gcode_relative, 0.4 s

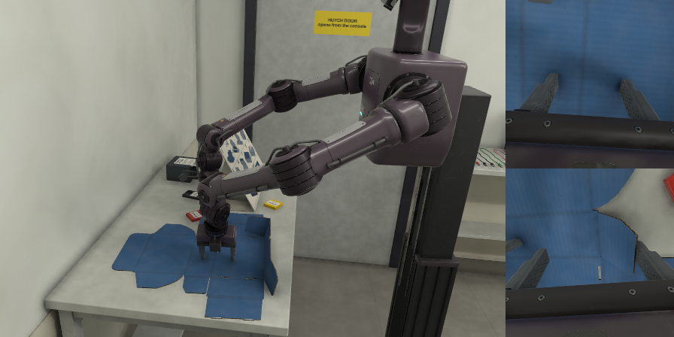R 578 -111 60, 0 13 -99, 0 -99 -13, 109. L 532 27 17, 0 -34 -94, -100 0 0, 79. Base. Camera 407 1116 742, 2 -93 -37, -100 -4 3

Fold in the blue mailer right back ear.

T1 G91 G1 X-0.6 Y25.2 Z10.0 A0.0 B0.3 C0.1 S82.5
T2 G91 G1 X0.0 Y0.5 Z-0.1 A0.0 B0.0 C0.0 S80.0
